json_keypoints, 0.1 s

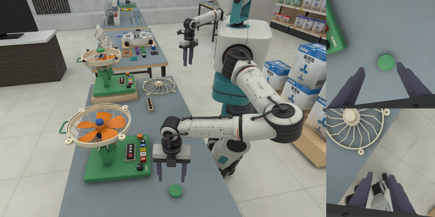R 353 -285 212, 0 0 -100, -55 -83 0, 38. L 209 543 88, 0 0 -100, -96 -28 0, 76. Base. Camera 72 980 756, 28 -76 -59, -94 -33 -2
{"right": {"points": [352.8, -284.8, 331.5, 368.7, -260.5, 211.5, 336.6, -308.7, 211.5]}, "left": {"points": [208.9, 542.6, 208.5, 162.8, 529.4, 88.5, 254.9, 555.9, 88.5]}, "base": [0.0, 0.0, 0.000]}

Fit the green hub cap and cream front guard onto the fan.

{"right": {"points": [352.9, -284.8, 331.2, 368.7, -260.5, 211.2, 336.6, -308.7, 211.2]}, "left": {"points": [193.0, 545.3, 176.5, 148.3, 527.7, 56.5, 237.5, 562.9, 56.5]}, "base": [0.2, 0.1, 0.000]}
